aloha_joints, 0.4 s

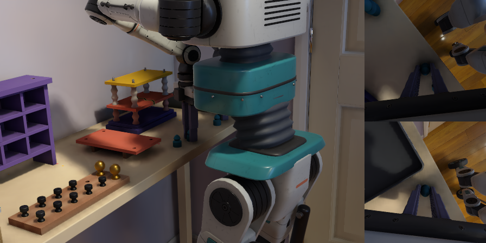R joints 86 67 -116 123 -109 67 0, 335 -289 16, -1 0 -100, -87 49 0, 25. L joints 94 -6 -121 105 86 -58 0, 282 -51 15, 0 0 -100, -93 36 0, 26. Torso joints 395. Base. Camera -673 1049 510, 64 -71 -29, -75 -66 -4
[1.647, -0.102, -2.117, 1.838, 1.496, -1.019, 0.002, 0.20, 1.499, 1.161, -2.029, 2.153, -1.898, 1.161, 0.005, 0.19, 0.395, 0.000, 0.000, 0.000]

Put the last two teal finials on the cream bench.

[1.646, -0.098, -2.118, 1.839, 1.496, -1.018, -0.003, 0.40, 1.499, 1.161, -2.030, 2.152, -1.897, 1.160, -0.004, 0.41, 0.394, 0.000, 0.000, 0.000]
